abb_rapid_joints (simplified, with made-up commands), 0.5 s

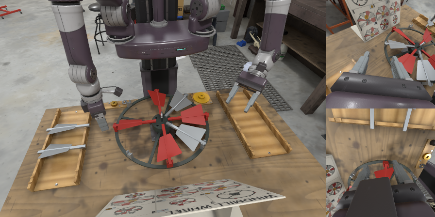R joints 17 40 14 114 1 13 57, 388 -288 146, -1 1 -100, -97 -25 0, 68. L joints 34 23 52 93 86 52 16, 439 231 197, 50 -60 -62, -77 -64 0, 62. Torso joints 875. Base. Camera 876 -111 672, -70 9 -71, 15 99 -2
T_ROB_R: MoveAbsJ [17.0,39.9,13.5,114.0,1.4,12.9,57.4], v10, fine, tool0;
T_ROB_R: g_MoveTo 68.1;
T_ROB_L: MoveAbsJ [33.7,23.0,51.6,92.6,86.0,51.6,16.3], v10, fine, tool0;
T_ROB_L: g_MoveTo 62.1;
Set_torso [874.5];
Set_base [0.0,0.0,0.0];

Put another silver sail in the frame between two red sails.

T_ROB_R: MoveAbsJ [30.5,53.9,10.1,95.7,-0.4,20.4,57.6], v300, fine, tool0;
